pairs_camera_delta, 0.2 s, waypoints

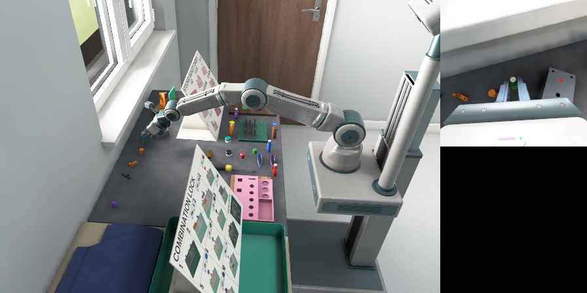R -343 -51 1616, -67 44 60, 29 -58 76, 15. Base. Camera 1005, 0 -79 -61

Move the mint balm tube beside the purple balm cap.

position x=+5 y=-8 z=-10 rotation rx=+0.0 ry=+0.0 rz=+0.0 grip=-15 | base forward=+0 left=+0 turn_left=+0.0
